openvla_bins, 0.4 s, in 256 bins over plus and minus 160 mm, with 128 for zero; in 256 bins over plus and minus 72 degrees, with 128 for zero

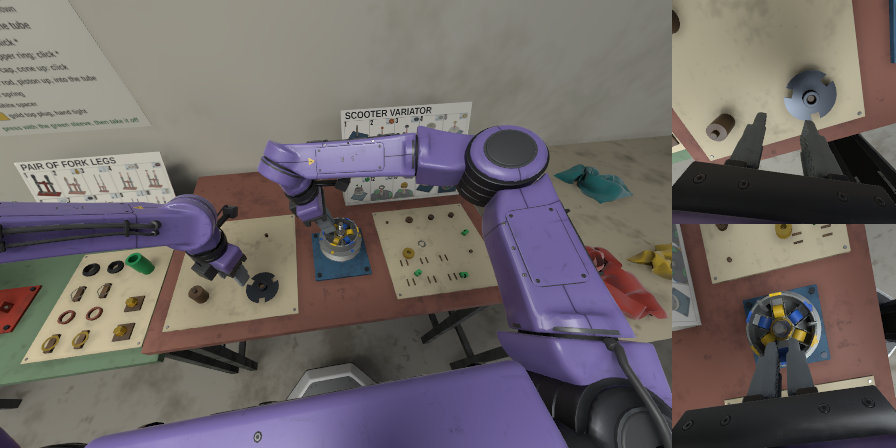R -18 2 579, 37 53 76, 11 79 -60, 13. L -239 120 541, 0 59 80, 93 30 -22, 42. Base. Head -9 53. Camera 604, 0 -61 -79

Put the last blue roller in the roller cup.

130 130 130 128 129 127 0 128 128 128 128 128 128 113 128 128 128 128 128
